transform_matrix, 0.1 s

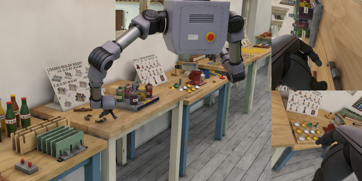R 496 -329 317, 6 0 -100, 100 0 6, 96, tips 15 -12 123, 26 105 124, 5 106 125, -16 106 122, -40 102 103. L 216 443 49, 54 46 -71, -74 65 -15, 19, tips 15 -23 124, 22 -69 126, 5 -44 74, -11 -40 66, -27 -38 59. Base. Camera -1563 607 709, 94 -19 -28, -19 -98 2
right matrix: 0.000 0.998 0.063 0.496 1.000 0.000 0.002 -0.329 0.002 0.063 -0.998 0.317; gripper: 0.096; thumb: 0.015 -0.012 0.123; index: 0.026 0.105 0.124; middle: 0.005 0.106 0.125; ring: -0.016 0.106 0.122; little: -0.040 0.102 0.103
left matrix: -0.393 -0.744 0.541 0.216 -0.607 0.651 0.456 0.443 -0.691 -0.149 -0.707 0.049; gripper: 0.019; thumb: 0.015 -0.023 0.124; index: 0.022 -0.069 0.126; middle: 0.005 -0.044 0.074; ring: -0.011 -0.040 0.066; little: -0.027 -0.038 0.059
base: 0.000 0.000 0.000

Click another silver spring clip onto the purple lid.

left matrix: -0.387 -0.746 0.541 0.216 -0.612 0.647 0.454 0.442 -0.689 -0.155 -0.708 0.029; gripper: 0.015; thumb: 0.015 -0.026 0.124; index: 0.022 -0.065 0.126; ring: -0.012 -0.041 0.066
